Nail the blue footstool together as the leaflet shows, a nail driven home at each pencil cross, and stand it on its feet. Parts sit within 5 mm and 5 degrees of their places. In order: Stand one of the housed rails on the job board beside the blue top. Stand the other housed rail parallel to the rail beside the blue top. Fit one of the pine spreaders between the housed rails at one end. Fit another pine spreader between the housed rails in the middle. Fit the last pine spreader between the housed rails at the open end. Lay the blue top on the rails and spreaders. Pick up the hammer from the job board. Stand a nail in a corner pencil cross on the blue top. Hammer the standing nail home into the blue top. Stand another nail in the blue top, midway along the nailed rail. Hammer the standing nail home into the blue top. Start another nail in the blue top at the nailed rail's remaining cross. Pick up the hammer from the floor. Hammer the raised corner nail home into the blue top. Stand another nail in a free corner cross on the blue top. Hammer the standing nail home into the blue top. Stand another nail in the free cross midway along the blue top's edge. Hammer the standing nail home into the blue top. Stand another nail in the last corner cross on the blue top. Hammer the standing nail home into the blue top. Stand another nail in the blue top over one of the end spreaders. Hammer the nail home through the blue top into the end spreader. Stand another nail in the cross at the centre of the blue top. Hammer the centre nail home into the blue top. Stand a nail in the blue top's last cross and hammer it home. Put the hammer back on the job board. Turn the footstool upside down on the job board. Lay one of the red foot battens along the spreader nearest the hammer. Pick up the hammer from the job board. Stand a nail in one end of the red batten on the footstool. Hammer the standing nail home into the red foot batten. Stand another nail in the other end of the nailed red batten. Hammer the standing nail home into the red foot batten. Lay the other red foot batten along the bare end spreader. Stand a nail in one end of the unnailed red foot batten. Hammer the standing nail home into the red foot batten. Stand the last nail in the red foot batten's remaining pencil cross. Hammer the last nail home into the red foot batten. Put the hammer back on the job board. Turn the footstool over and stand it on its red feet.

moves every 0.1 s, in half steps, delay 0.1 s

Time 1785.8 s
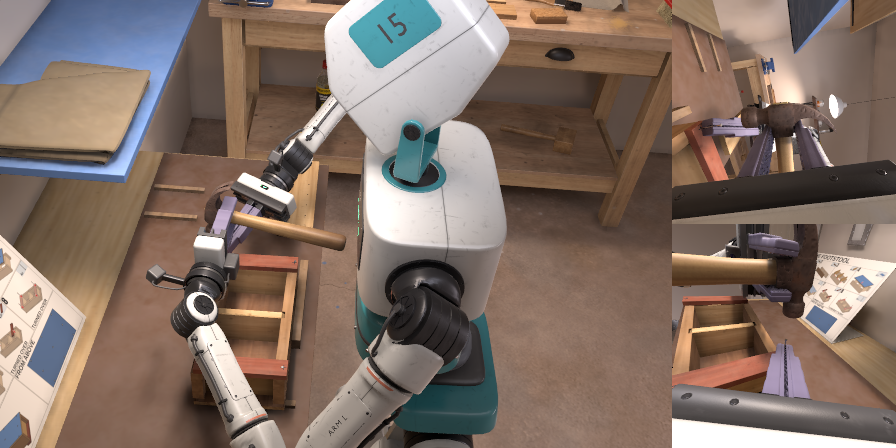C542 R459757509449533421416499554002e539703613 L465729512512499599500400499032e497751385

Le474454471
Le478460478
hold
L500498500498502501500
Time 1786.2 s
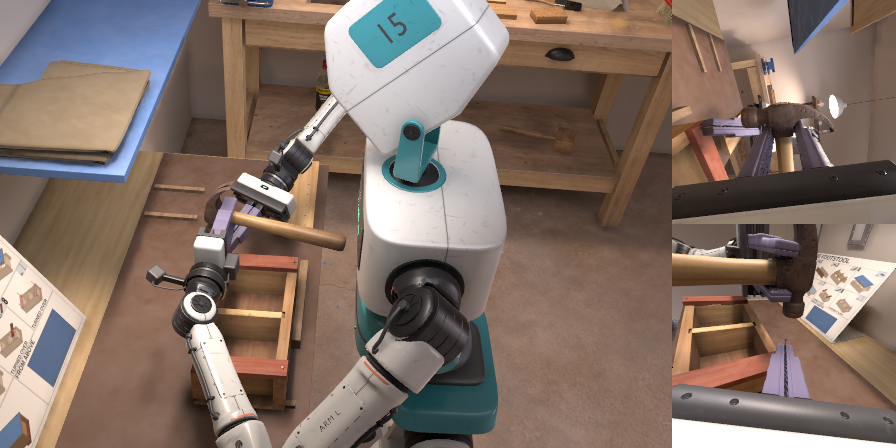C542 R459757509449533421416500554002e539703613 L465729512512499599500400499032e492743380

hold
L498498501500500500500
hold
L501472496514500504500
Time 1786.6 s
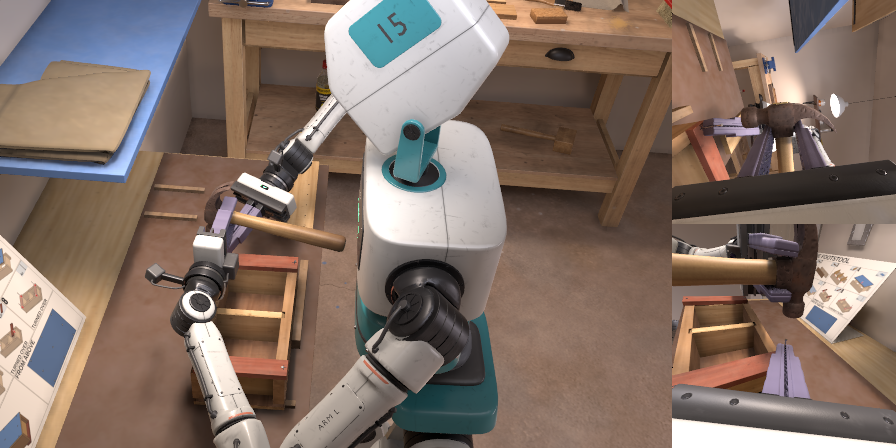C542 R459757509449533421416500554002e539703613 L465729512512500599500400500032e492742380

L507416487540500514500
L510400484547500516500
L503442489528500508500
L494548506492500488500
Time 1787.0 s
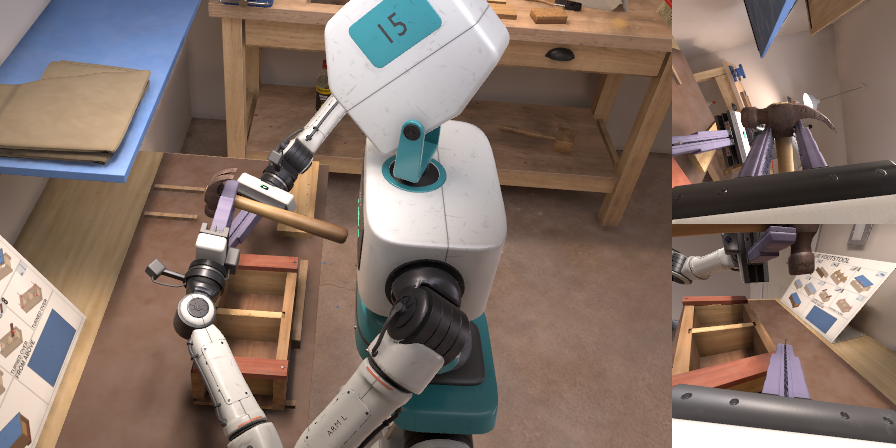C542 R459757509449533421416499554002e539703613 L466714509514477596509403476032e498752385

L484700528448500456500e489478478
L486678521454500460500e488478481
L501440489517500514500e503504501
L513322475542498541500
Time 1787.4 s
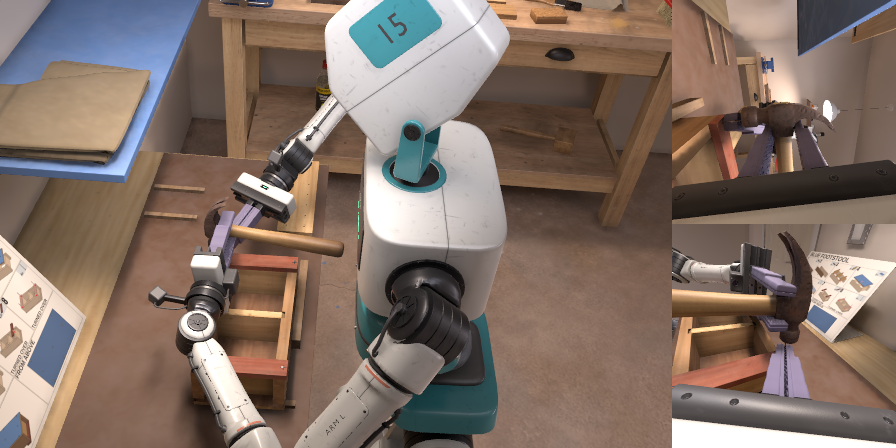C542 R459757509449533421416499554002e539703613 L465732512512490599496401490032e498751383

L513358481534500529500
L499522503496500495500
L482696529451500457500e493484485
L486674521456500461500e489480487
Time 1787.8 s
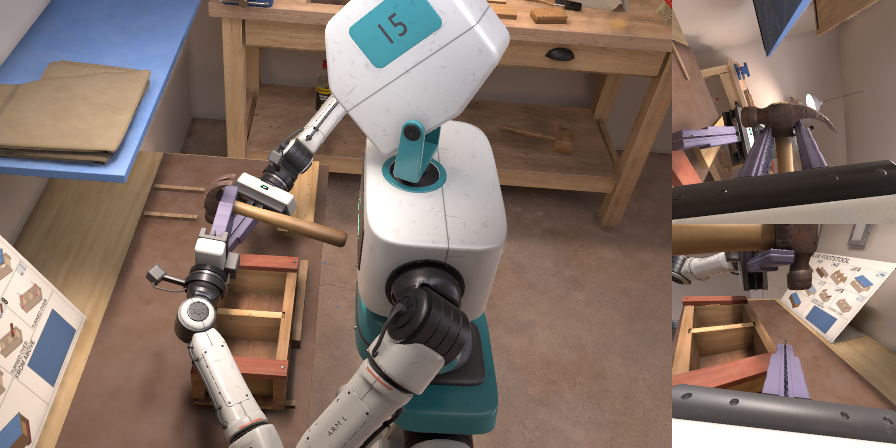C542 R459757509449533421416499554002e539703613 L465734512512493599494400494032e497750383

L503436489517500514500e505504503
L510346478532498536500e498500501
L507436496497500516500e471462482
L497552511468500493500e467448475
